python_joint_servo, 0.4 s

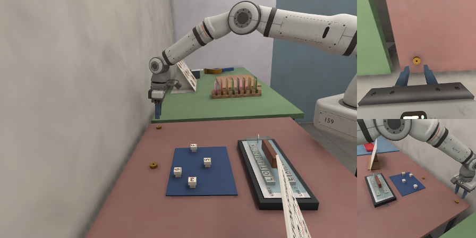R joints 43 67 51 4 54 -23, 626 -504 70, 14 -5 -99, 37 93 0, 38. Torso joints 540. Base. Camera 801 394 397, -27 -89 -37, -94 32 -9
arm.servo_j([0.744, 1.170, 0.891, 0.067, 0.943, -0.396])
arm.gripper.move(0.038)
torso.move(0.540)
base.move(0.000, 0.000, 0.000)

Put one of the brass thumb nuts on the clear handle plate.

arm.servo_j([0.743, 1.220, 0.875, 0.068, 0.907, -0.398])
